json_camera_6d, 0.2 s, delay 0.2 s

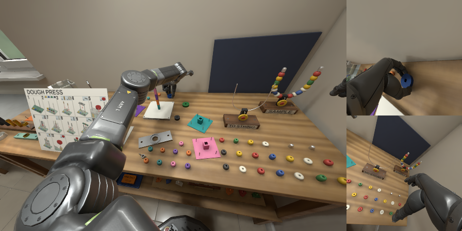R 382 -20 246, 10 73 67, 41 -65 64, 96, tips 15 -12 123, 21 106 124, 4 106 125, -13 107 122, -28 104 102. L -20 -147 820, -6 79 61, 50 56 -67, 37, tips 15 -19 124, 24 -71 125, 6 -72 125, -10 -40 62, -21 -40 56. Base. Head 40 36. Camera 461, -10 -73 -68
{"right": {"position": [0.382, -0.020, 0.246], "rotation": [-0.906, -0.214, 0.364, 0.411, -0.646, 0.643], "gripper": 0.096, "thumb": [0.015, -0.012, 0.123], "index": [0.021, 0.106, 0.124], "middle": [0.004, 0.106, 0.125], "ring": [-0.013, 0.107, 0.122], "little": [-0.028, 0.104, 0.102]}, "left": {"position": [-0.020, -0.147, 0.820], "rotation": [0.866, -0.265, 0.424, 0.497, 0.558, -0.665], "gripper": 0.037, "thumb": [0.015, -0.019, 0.124], "index": [0.024, -0.071, 0.125], "middle": [0.006, -0.072, 0.125], "ring": [-0.010, -0.040, 0.062], "little": [-0.021, -0.040, 0.056]}, "base": [0.000, 0.000, 0.000], "head": [0.697, 0.630]}

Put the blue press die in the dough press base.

{"right": {"position": [0.382, -0.020, 0.246], "rotation": [-0.906, -0.214, 0.364, 0.411, -0.646, 0.643], "gripper": 0.096, "thumb": [0.015, -0.012, 0.123], "index": [0.021, 0.106, 0.124], "middle": [0.004, 0.106, 0.125], "ring": [-0.013, 0.107, 0.122], "little": [-0.028, 0.104, 0.102]}, "left": {"position": [-0.020, -0.156, 0.810], "rotation": [0.869, -0.260, 0.421, 0.492, 0.557, -0.670], "gripper": 0.022, "thumb": [0.016, -0.039, 0.120], "index": [0.023, -0.059, 0.122], "middle": [0.006, -0.062, 0.122], "ring": [-0.010, -0.040, 0.058], "little": [-0.021, -0.041, 0.053]}, "base": [0.000, 0.000, 0.000], "head": [0.696, 0.629]}
